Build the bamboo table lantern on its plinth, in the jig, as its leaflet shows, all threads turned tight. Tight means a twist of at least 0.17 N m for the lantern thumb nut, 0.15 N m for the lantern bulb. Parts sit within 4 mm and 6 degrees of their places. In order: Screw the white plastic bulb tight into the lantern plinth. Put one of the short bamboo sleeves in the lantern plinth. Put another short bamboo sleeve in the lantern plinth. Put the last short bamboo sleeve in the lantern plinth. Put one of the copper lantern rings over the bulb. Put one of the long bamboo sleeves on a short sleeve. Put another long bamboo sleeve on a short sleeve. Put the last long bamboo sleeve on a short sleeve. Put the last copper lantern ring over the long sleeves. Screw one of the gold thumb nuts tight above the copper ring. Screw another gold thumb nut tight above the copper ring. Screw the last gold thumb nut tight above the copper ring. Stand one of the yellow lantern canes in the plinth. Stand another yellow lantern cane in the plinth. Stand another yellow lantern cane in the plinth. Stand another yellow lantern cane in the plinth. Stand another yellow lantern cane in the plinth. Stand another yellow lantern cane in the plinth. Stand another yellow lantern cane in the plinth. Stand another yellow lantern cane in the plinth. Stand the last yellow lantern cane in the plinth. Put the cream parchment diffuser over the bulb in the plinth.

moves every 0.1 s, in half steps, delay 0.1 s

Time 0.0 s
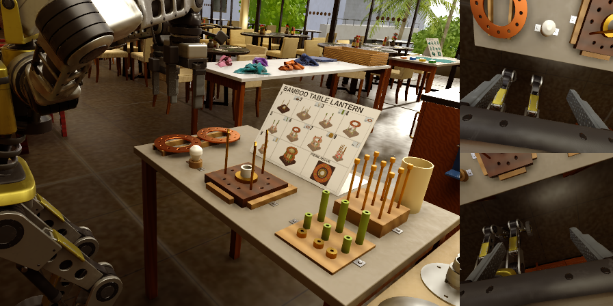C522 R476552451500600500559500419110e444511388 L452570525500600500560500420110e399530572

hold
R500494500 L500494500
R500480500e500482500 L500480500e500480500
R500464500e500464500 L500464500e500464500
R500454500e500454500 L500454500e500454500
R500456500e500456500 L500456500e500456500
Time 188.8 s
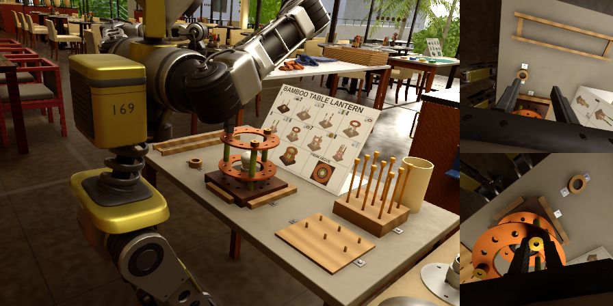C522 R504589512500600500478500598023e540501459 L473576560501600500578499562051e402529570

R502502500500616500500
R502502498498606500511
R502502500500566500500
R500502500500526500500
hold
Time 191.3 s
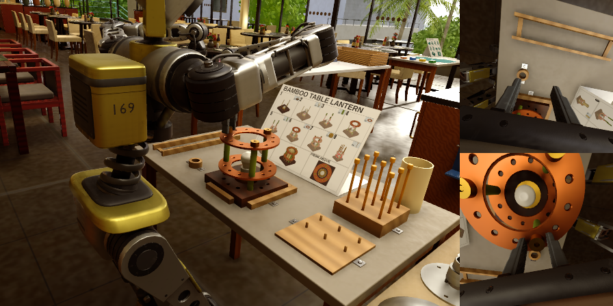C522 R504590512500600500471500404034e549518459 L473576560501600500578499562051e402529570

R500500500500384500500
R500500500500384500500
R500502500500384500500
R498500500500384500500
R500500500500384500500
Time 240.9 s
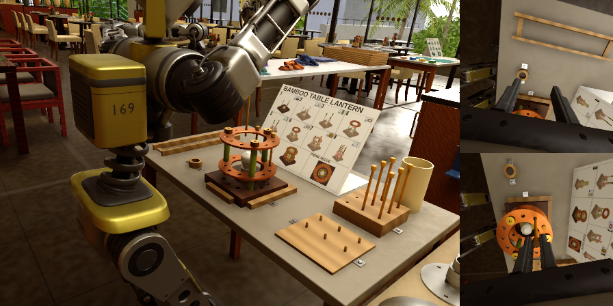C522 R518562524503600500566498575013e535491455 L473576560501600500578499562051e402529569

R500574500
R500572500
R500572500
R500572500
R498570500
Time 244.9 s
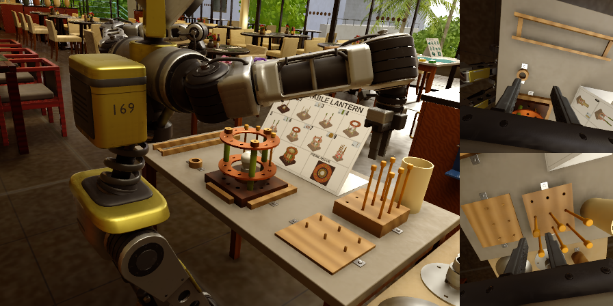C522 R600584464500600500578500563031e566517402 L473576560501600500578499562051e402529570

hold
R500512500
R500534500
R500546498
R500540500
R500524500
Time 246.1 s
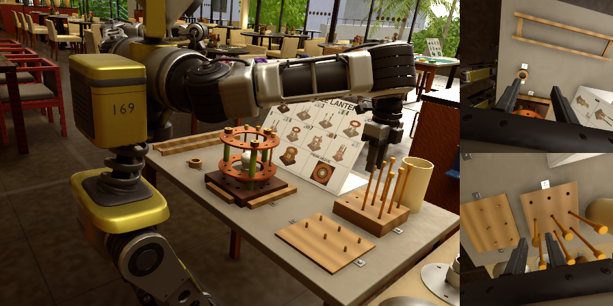C522 R600593464500600500578500563013e567520403 L473576560501600500578499562051e402529569

hold
R500486500
R500462502
R500444502
R500436502
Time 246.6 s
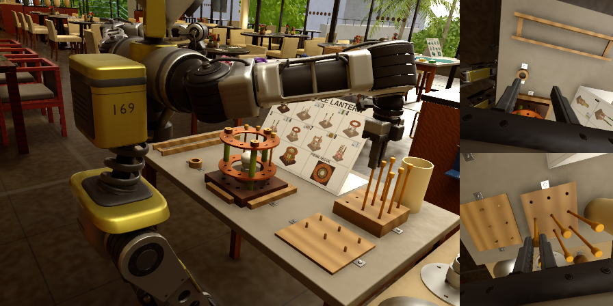C522 R600588464500600500578500563012e566518402 L473576560501600500578499562051e402529570

R487430509
R463426522
R444426532
R434428537500500500500e485456512
R427434541
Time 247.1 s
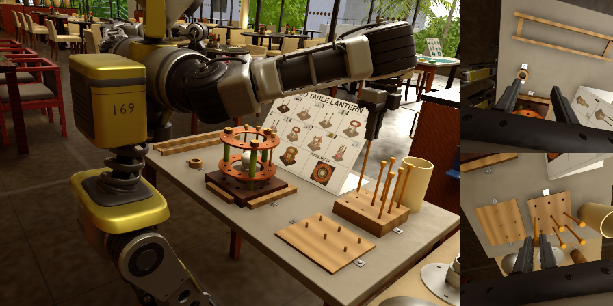C522 R592569469500600500578500563012e563509403 L473576560501600500578499562051e402529570

R423438542500500500500
R423442544
R423444544500500500500
R421446544
R419448544
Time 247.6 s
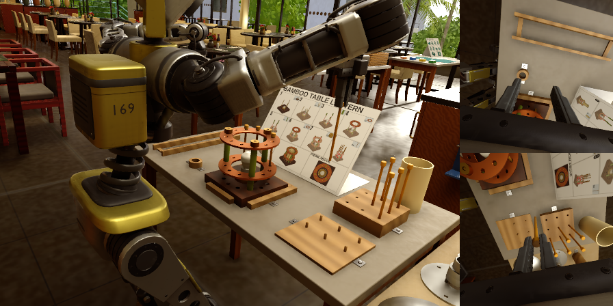C522 R572552481501600500578499563012e559499410 L473576560501600500578499562051e402529570

R419450546502500500500
R417452548
R415456547
R415462547500500500500e465462549
R421474544
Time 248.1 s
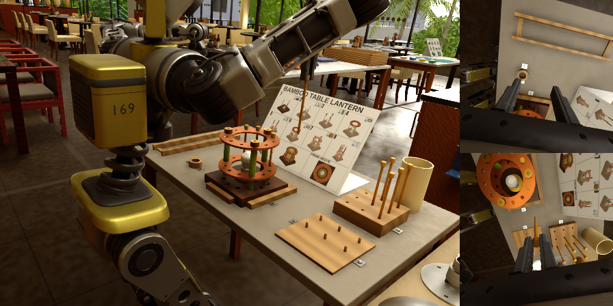C522 R549540493501600501578499563012e551490422 L473576560501600500578499562051e402529570

R434490537
R455508525
R479524512
R494526503
R500514500
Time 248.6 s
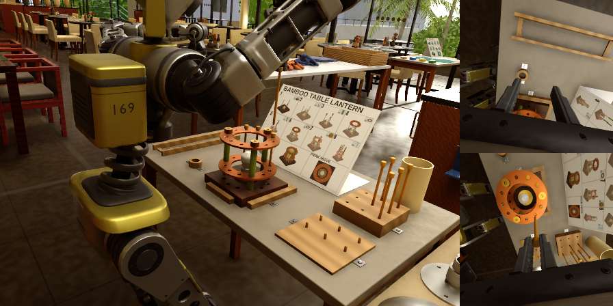C522 R536541500502600500578498563012e548488429 L473576560501600500578499562051e402529570

hold
hold
R502524496500500498500
R505546492
R505548494
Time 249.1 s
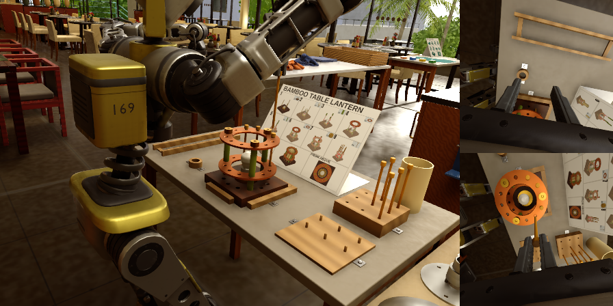C522 R536545499502600501578498563012e550489428 L473576560501600500578499562051e402529570

R502540496
R500536498
R502538500
R502550500
R500564500
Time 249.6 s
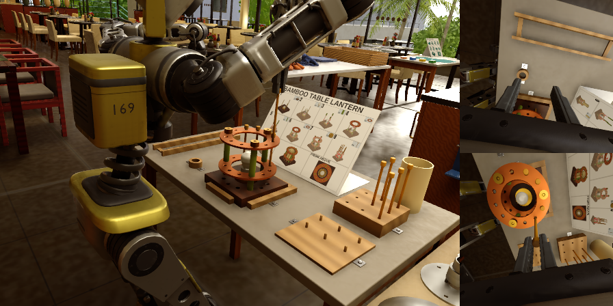C522 R537556499503600501578498563012e552493429 L473576560501600500578499562051e402529570

R498574500
R500574500
R500574500
R500574500
R500572500
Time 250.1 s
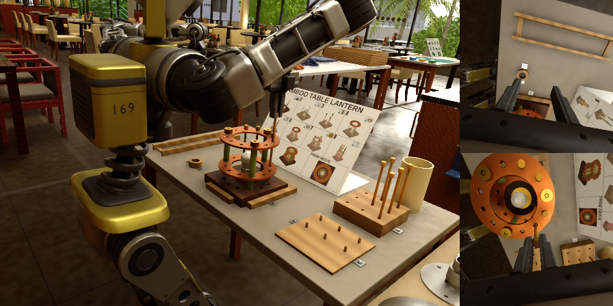C522 R537576499503600501578498563012e556500433 L473576560501600500578499562051e402529570

R500568500
R500554500500500500500
R500536500
R500518500
hold
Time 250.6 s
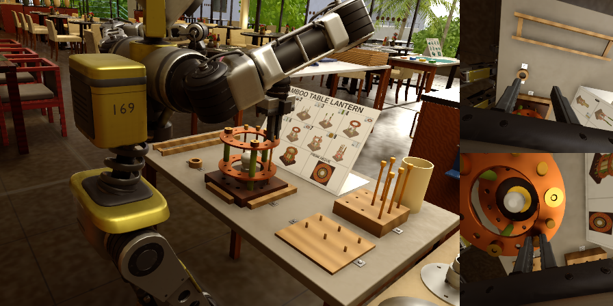C522 R537590499502600501578498563012e557505437 L473576560501600500578499562051e402529569

hold
R500502500500500500512
hold
R500500500
hold
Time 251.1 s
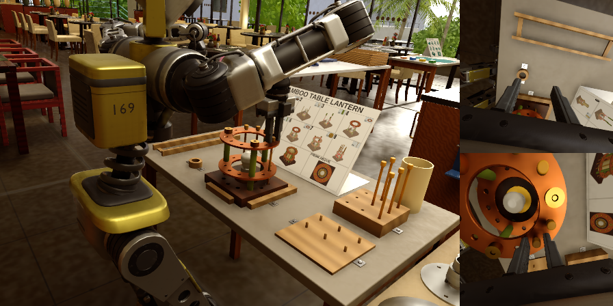C522 R537590499502600501578498563024e557505437 L473576560501600500578499562051e402529569

R502484500
R504462500
R521446492
R550446481
R577454472
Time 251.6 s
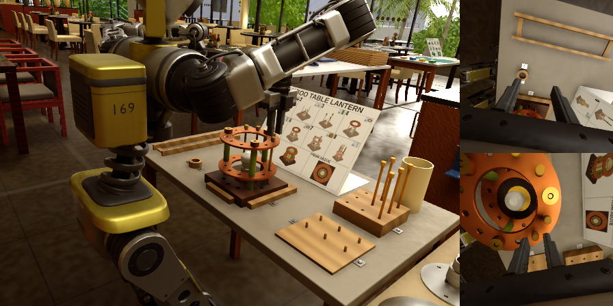C522 R540582498503600501578498563024e558502430 L473576560501600500578499562051e402529570

R592466465
R600476462500500502503
R602484462e511510453
R602490462
R602490462498500500500
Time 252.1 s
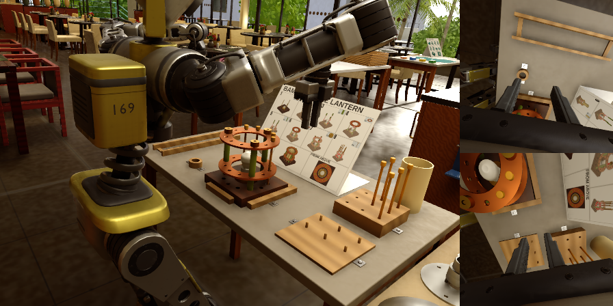C522 R566574488501600501578499563027e562505416 L473576560501600500578499562051e402529569

R603496460498500500504
R603500460
R602506462500500500500
R602510462
R598518464
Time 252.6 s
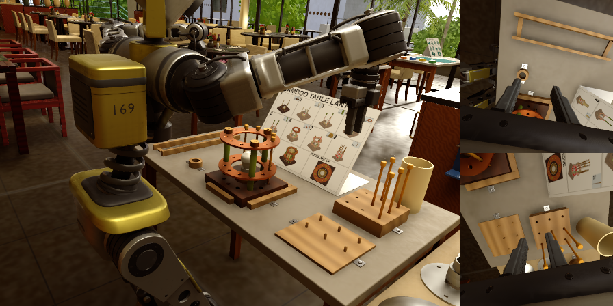C522 R593574478500600500578500563031e565511412 L473576560501600500578499562051e402529569

R588528469
R563536478
R531542489
R510534497
R502516500
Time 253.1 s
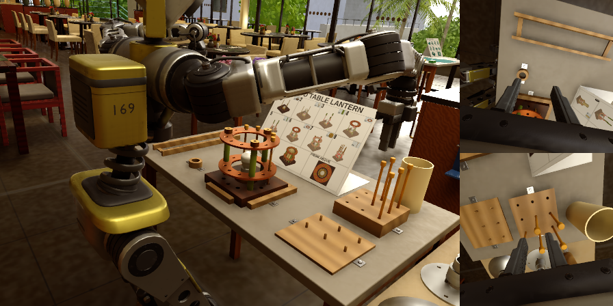C522 R610582472500600500578500563031e566517415 L473576560501600500578499562051e402529569

R500504502500500500500
hold
hold
R500522500
R500544500
